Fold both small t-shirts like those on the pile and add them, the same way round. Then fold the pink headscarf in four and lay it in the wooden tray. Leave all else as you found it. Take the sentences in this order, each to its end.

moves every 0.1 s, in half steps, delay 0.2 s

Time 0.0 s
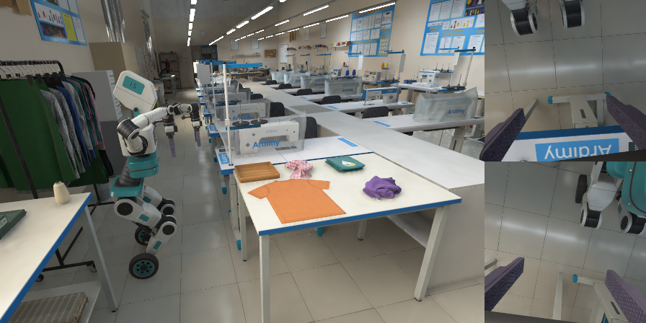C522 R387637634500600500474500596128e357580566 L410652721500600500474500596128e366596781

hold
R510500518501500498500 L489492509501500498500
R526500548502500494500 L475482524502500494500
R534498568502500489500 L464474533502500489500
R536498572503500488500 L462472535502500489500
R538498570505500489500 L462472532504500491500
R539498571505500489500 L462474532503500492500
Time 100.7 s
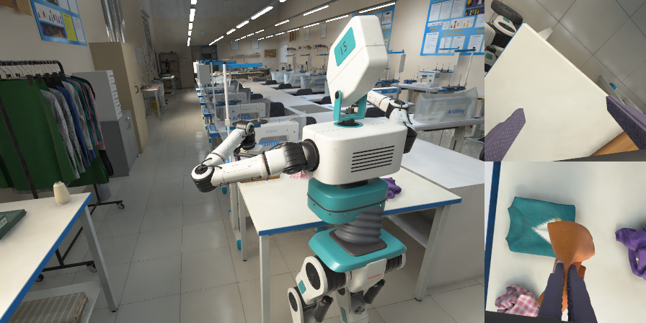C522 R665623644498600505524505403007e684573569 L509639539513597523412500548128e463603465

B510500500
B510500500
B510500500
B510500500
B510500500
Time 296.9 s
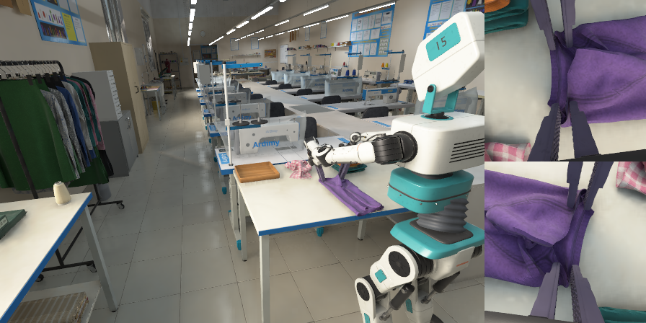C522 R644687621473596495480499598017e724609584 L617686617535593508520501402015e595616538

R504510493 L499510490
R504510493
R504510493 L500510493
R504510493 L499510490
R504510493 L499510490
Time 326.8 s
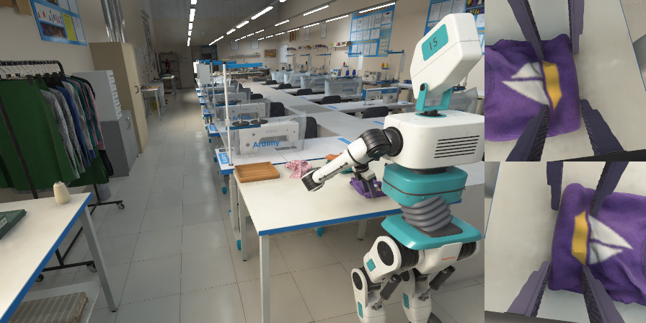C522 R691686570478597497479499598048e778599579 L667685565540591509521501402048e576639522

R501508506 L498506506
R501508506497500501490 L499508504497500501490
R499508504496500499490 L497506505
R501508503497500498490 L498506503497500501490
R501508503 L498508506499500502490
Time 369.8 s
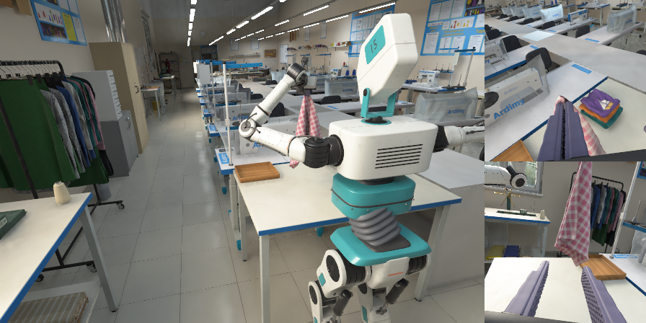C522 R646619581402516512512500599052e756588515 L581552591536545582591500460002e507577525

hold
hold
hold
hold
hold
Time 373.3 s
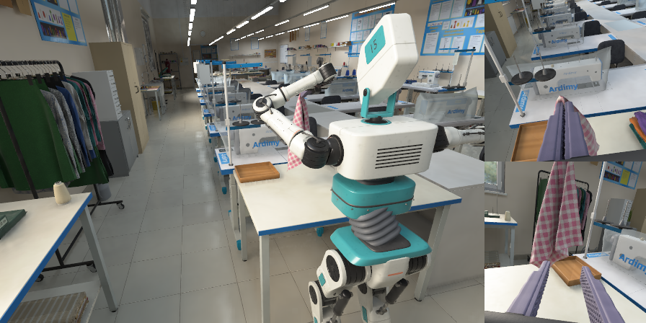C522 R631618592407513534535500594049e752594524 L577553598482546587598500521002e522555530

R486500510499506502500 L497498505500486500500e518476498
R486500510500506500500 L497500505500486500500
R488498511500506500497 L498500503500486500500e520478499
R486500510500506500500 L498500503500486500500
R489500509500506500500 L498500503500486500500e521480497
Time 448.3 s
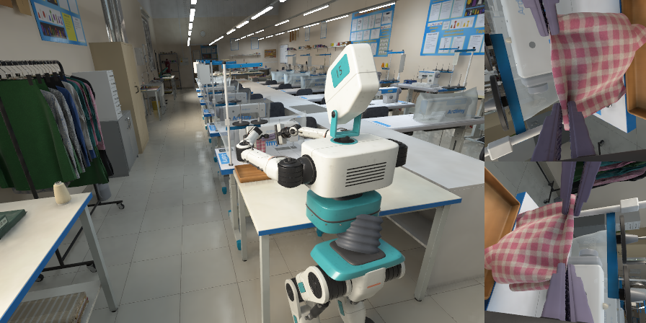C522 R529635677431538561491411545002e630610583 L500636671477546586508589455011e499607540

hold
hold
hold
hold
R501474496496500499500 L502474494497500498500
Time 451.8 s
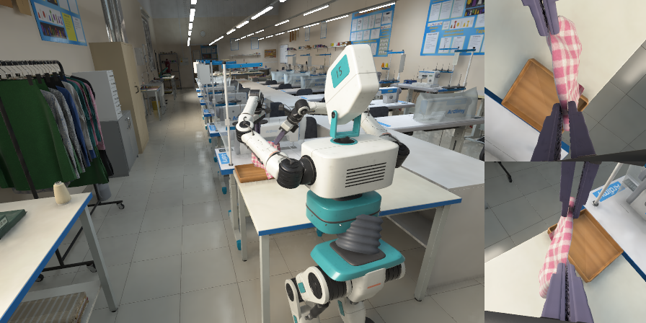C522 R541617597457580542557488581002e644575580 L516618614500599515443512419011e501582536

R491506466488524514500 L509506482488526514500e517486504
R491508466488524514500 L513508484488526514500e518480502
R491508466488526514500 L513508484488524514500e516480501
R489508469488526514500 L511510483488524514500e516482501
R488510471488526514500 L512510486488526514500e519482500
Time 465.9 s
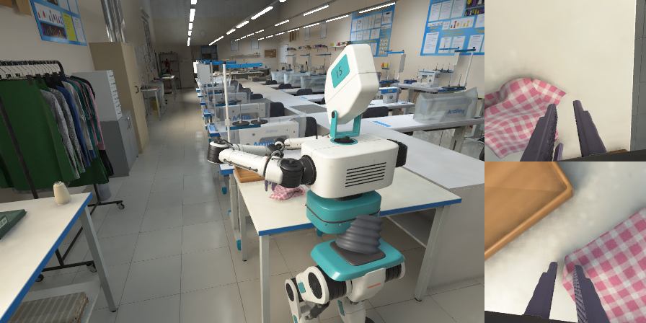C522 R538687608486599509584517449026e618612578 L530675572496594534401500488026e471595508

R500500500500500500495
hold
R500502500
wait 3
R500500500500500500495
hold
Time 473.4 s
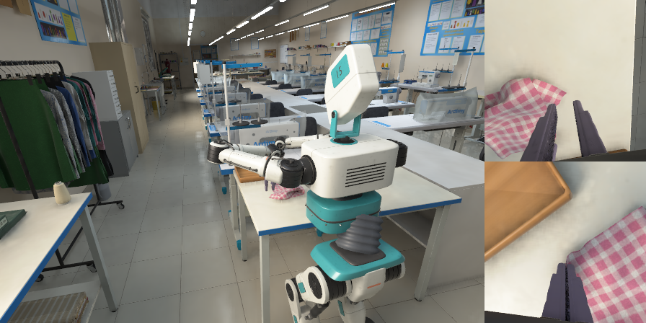C522 R539684608486599510584517449002e620611579 L530674572496594535401500489026e471595508

R512476500
R512476500
R509478501
R506488502
hold
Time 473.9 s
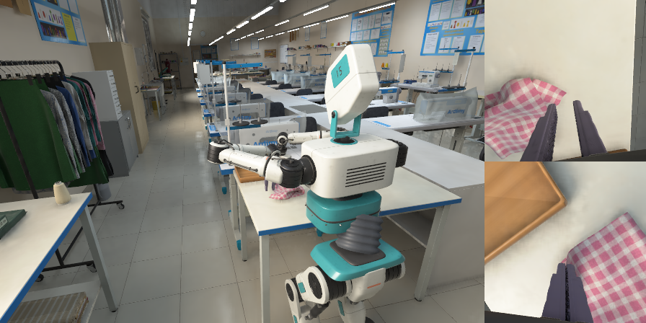C522 R542678609486599510584517449002e624607581 L530674572496594535401500489026e471595508

hold
hold
R511488498498504503500 L498500499492490497500
R522478495495508504500 L497500501483482496500
R527474496495508504500 L501500503482478495500
R526476493495508504500 L501500503482478495503
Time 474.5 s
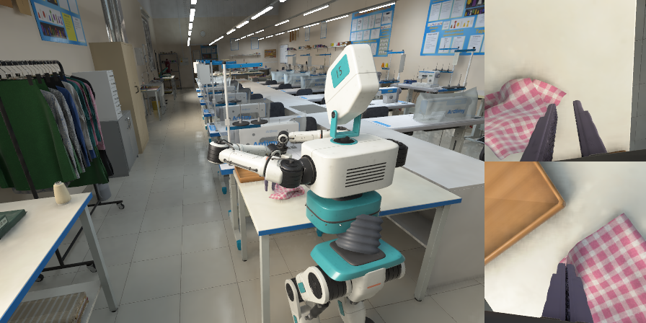C522 R543677609486599509584517449002e626606582 L530674572496594534401501487026e472595508

R524476492495510504500 L499500502482478495500
R526480493493510503500 L501500503482478495504
R525484495493508503500 L501502503482478495500
R523484494495508504500 L501502503482480495500
R524486492495508504500 L501500503484480492500
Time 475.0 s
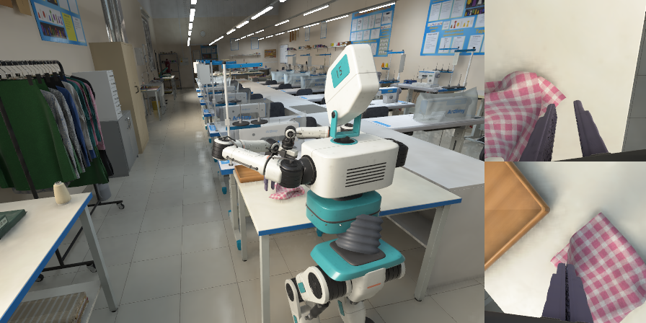C522 R551669607482598506578518440002e636603585 L530674572496599514406501465030e476594515

R524488492496508502500 L503500502485478490500
R524490492494508501500 L505502503485478490500
R525492490493508503500 L505502503485480490503
R524492489495506504500 L505502503486480488500
R523492491496506502500 L506502506486478488500
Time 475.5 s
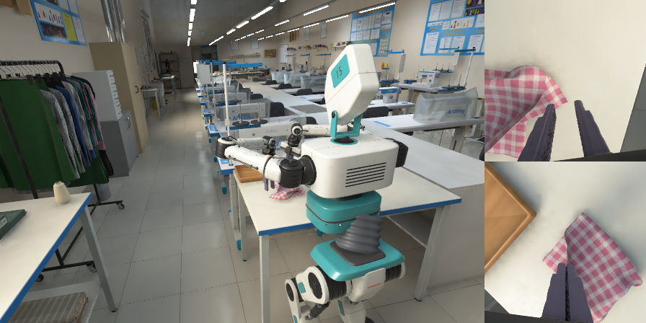C522 R557666605479598504573518434002e645602587 L530675573502600499415501448030e479595520

R523492491494508501500 L506504506484478487500
R524494489493508503500 L508504506484478487504
R522496488495506504500 L508502506486478488500
R521498490496506502500 L507502504488480490500
R513500494 L503502502492488494500
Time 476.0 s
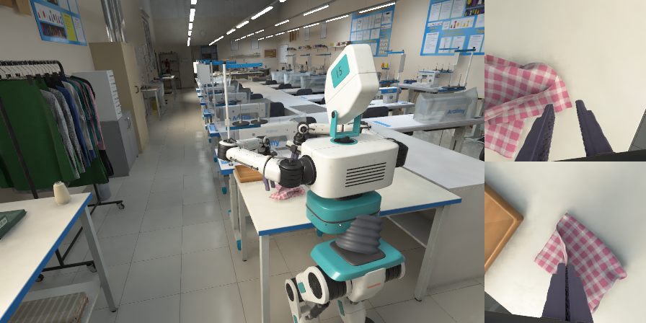C522 R564664603477597501568517428002e654602587 L532675574515598486427501431034e480599523

R504500498497502501500 L502502501
hold
hold
R513496506504488501500 L500496512501490498500e502490501
R523494513508474503500 L500492526501480498500e506490506
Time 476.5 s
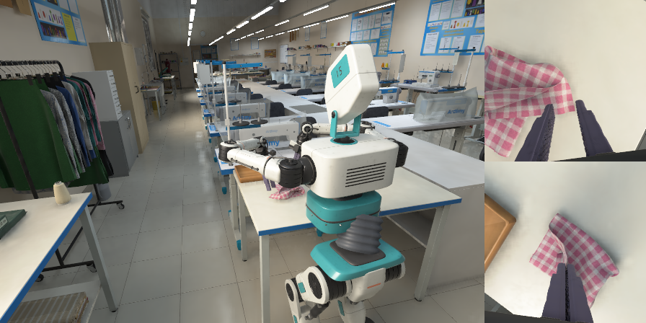C522 R567663601475597499565516425002e658602587 L533676575522595480436499423034e481600524

R526490515507470504500 L500492529500476500500
R527492513507470504500 L503494528500476500500
R526492512508472503500 L503494528502476501500
R524494511508472503500 L503494528502478501500
R524494511507470504500 L504496527500478500500
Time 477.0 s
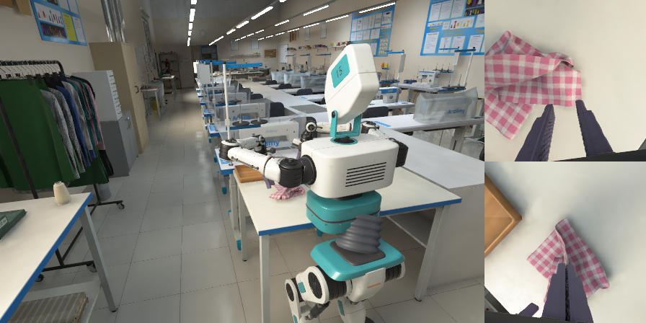C522 R573661604472596498578522442002e664603587 L533674581526595484449500414034e482599525

R524496511507470504500 L504498527500476500500
R523496513508470503500 L505498525502476501500
R521496512508470503500 L505498525503476499500
R521498512508470503500 L505500525501478498500
R521500512508470503500 L508502524500478500500
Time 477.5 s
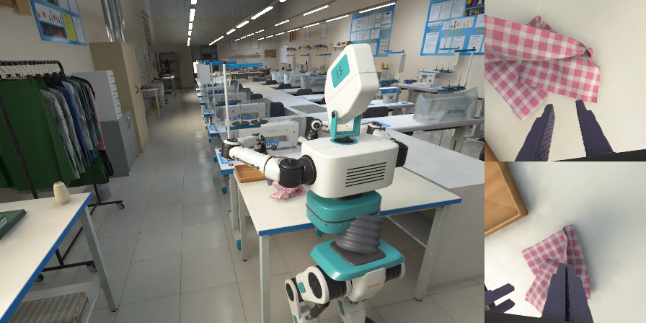C522 R579660607470595497590528468002e671604586 L535673588528596491470500405034e484599527

R519500510508470503500 L511504524500478500500
R519500510509472504500 L508504524500480500500
R519500510509472504500 L511504524500480500500
R518500509509470501500 L513506523502480501497
R518500509509470501500 L512508525502478501500
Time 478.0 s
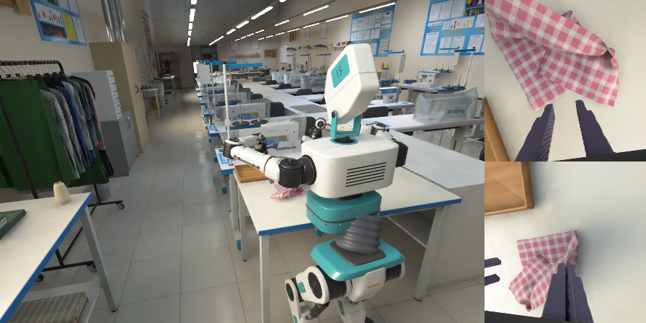C522 R585659610468595496595532494002e676605585 L536674594530595497489500401034e486599529

R518500509508470503500 L513510523500478500500
R518500509508472503500 L515510522500480500500
R516500508508472503500 L515510522500480500500
R516500508509470501500 L516512523501480498500
R513502509509472501500 L516512520500480500500
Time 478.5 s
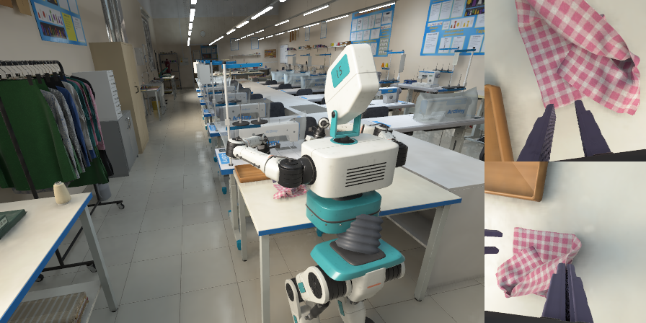C522 R590659613467594494591534526002e679606584 L540676601529596503511500401031e489600532

R507502504506484502500 L509508511
hold
R500498500 L500500500
hold
hold
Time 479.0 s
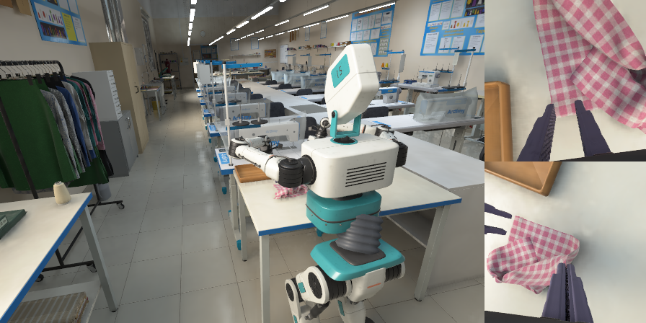C522 R593660614466594493584533544002e681607583 L543678605528596507523500403031e492600534

L501508503
L502516504503498499500
L504520505
L502518504
L503512502
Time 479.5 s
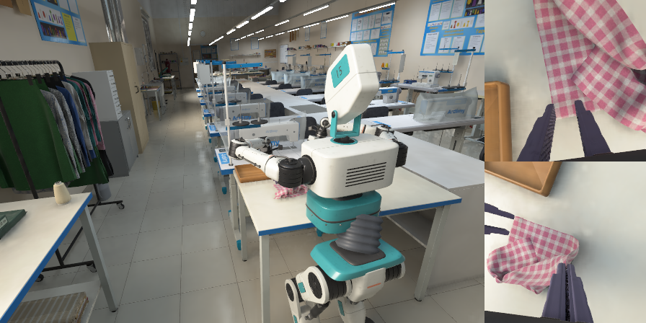C522 R593660614467594494584533544002e681607583 L544681606529595508524501403031e492601534

hold
L500500500
hold
L500502500
L500514500
L500526500
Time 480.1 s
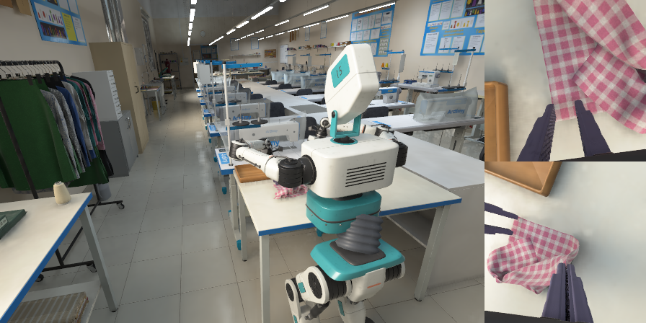C522 R593659614467594494584533544002e681607583 L544683606529595508524501403031e492603535

L500524500
L500514500
L500508500
L500508500
hold
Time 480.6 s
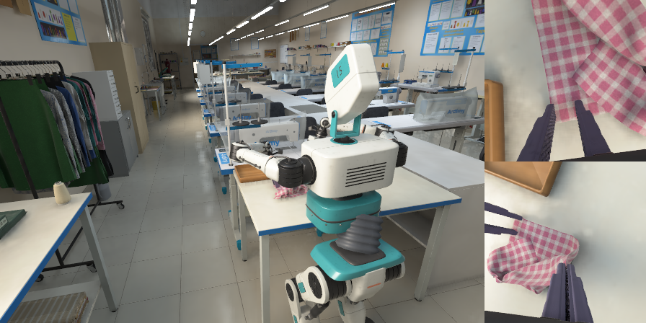C522 R593659614467594494584533544002e681607583 L544687606529595508524501403031e493605535

L500508500500500500495
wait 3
L499508497499500502496
hold
L499508497498500499495
R500500500500498500500
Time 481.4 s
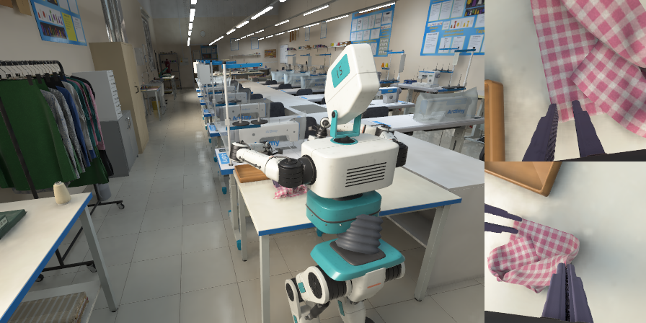C522 R593659614467594494584533544002e681607583 L544687606529595508524501403023e493605535

L501510496500500500496
hold
L500508493497500501496
L500508493497500501500
L501508496499500502497
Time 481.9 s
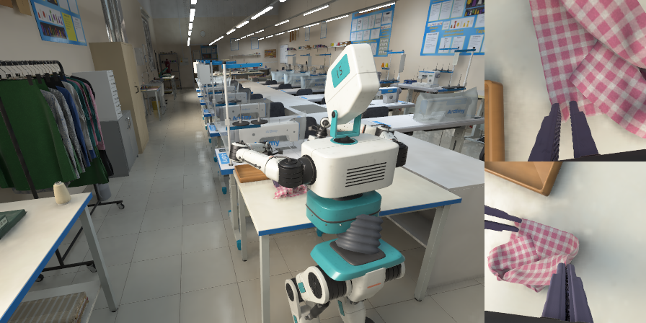C522 R593659614467594493583533544002e681607583 L544687606529595509524502403015e492605535

L499508494
L499510494498500499497
hold
L501510496
hold
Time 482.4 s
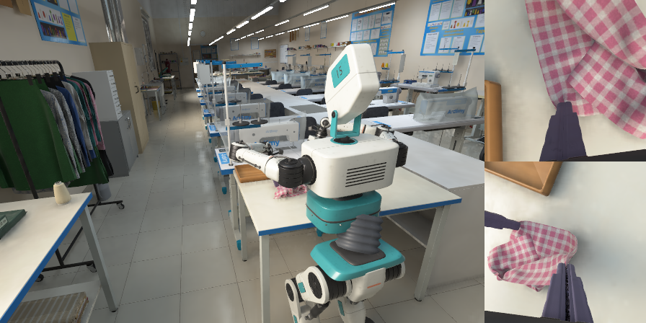C522 R593659614467594493583533544002e681607583 L544687606529595509525501403000e492605535

L499510494
L500508493
hold
L499510494
hold
hold
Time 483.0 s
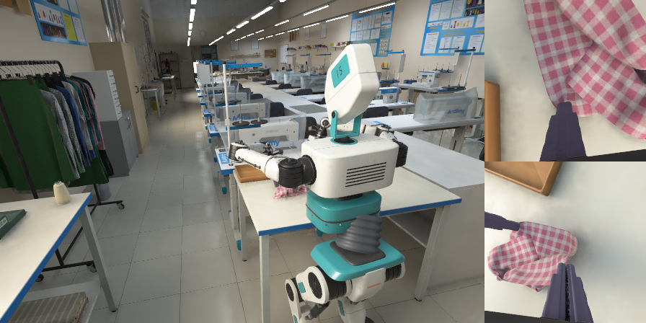C522 R593659614467594493583533544002e681607583 L545687605529595509525501403000e492605534

L501498496
L501486496499500502520
L500478500
R500500500 L499478502500500500540
L499484504498502499528
L498490506
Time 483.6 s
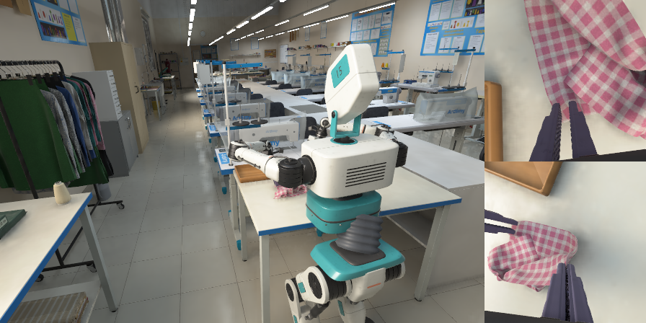C522 R593659614467594493583533544002e681607583 L545684604528595508525501403024e491603534

L501494503500500500500
hold
hold
hold
L498506499499492502500
L498512499497484505500
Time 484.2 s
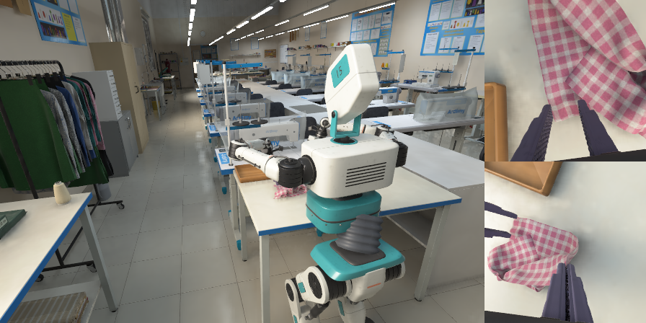C522 R593660614467594493583533544002e681607583 L544682605529595508524501403041e492602534

L500512500497482508500
L500510500498484506500
L498506499498490503500
hold
hold
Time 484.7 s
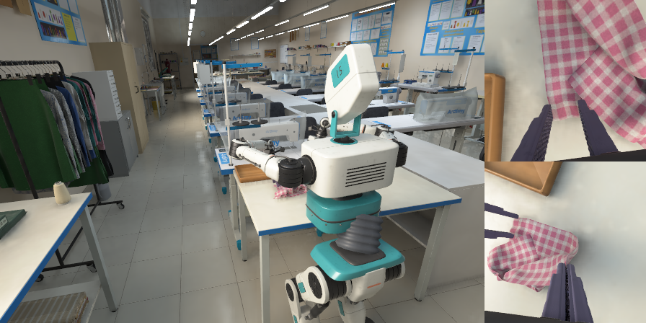C522 R593660614467594493583533544002e681607583 L544684605524597509535500406041e493602535

hold
L500506500
L500514500
L500516500
L500512500
L500508500
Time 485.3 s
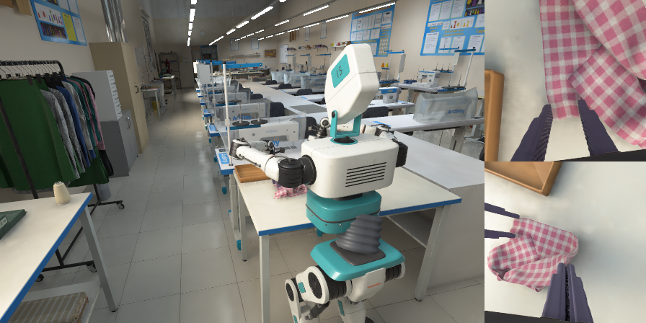C522 R593660614467594493583533544002e681607583 L544686605523597509537500407041e493602535

L500506500
L500510500
hold
L500510500500500500496
hold
L498508499
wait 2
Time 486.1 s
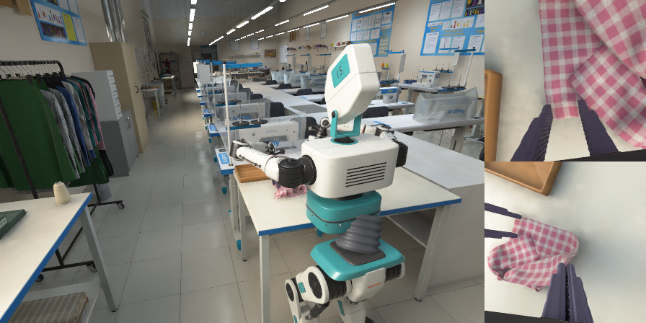C522 R593660614467594493583533544002e681607583 L544687605523597509537500407041e493603535

hold
L501508498500500500495
hold
L498510499
hold
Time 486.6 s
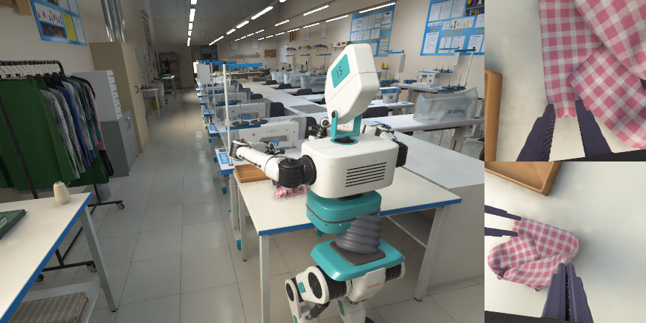C522 R593660614467594493583533544002e681607583 L544687605523597510537500407032e493603535

L498508499498500499496
hold
L501510498499500502500
hold
L499508497500500500495
